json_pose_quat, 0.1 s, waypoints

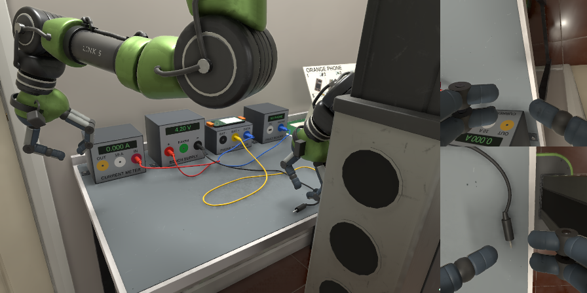R 112 -63 50, -2 0 -100, -100 -7 2, 26, tips 0 -23 129, 12 21 131, -12 21 131. L 358 367 143, 0 -32 -95, 27 91 -31, 26, tips 0 22 129, 12 -21 130, -12 -21 131. Base. Camera -267 402 392, 78 -49 -38, -53 -85 1
{"right": {"position": [0.112, -0.063, 0.050], "rotation": [0.006, 0.732, -0.681, -0.007], "gripper": 0.026, "thumb": [0.000, -0.023, 0.129], "index": [0.012, 0.021, 0.131], "middle": [-0.012, 0.021, 0.131]}, "left": {"position": [0.358, 0.367, 0.143], "rotation": [0.021, 0.134, 0.978, -0.159], "gripper": 0.026, "thumb": [0.000, 0.022, 0.129], "index": [0.012, -0.021, 0.130], "middle": [-0.012, -0.021, 0.131]}, "base": [0.000, 0.000, 0.000]}

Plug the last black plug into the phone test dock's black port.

{"right": {"position": [0.113, -0.062, 0.050], "rotation": [0.006, 0.731, -0.682, -0.008], "gripper": 0.021, "thumb": [0.000, -0.019, 0.129], "index": [0.012, 0.018, 0.131], "middle": [-0.012, 0.017, 0.131]}, "left": {"position": [0.359, 0.368, 0.142], "rotation": [0.020, 0.133, 0.978, -0.158], "gripper": 0.027, "thumb": [0.000, 0.022, 0.130]}}
